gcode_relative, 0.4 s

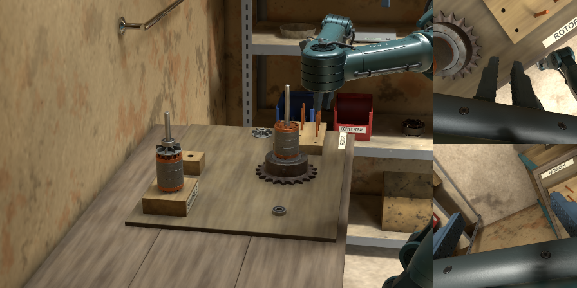R 290 -202 1194, 0 0 -100, 0 100 0, 110. L 366 138 984, 18 -12 -98, -57 -82 -1, 17. Base. Camera -180 1789 1579, 42 -82 -38, -89 -45 -2

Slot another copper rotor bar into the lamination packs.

T2 G91 G1 X30.9 Y-71.8 Z-33.2 A-0.2 B0.2 C8.5 S17.4
